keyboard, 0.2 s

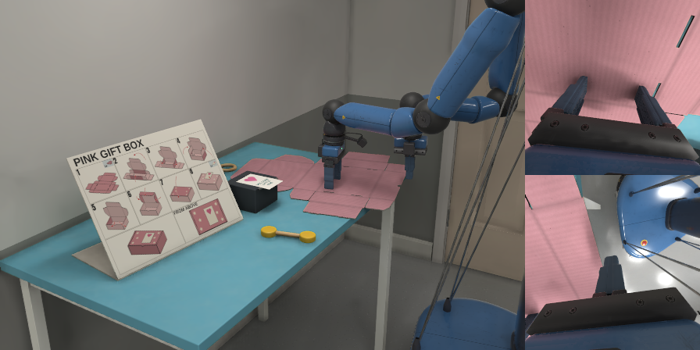R 448 663 1739, 3 100 -1, 93 -3 -36, 0. L 209 683 1750, 0 100 0, -36 0 -93, 80. Base. Camera 697, -1 35 94, 100 2 0

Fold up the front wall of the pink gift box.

-
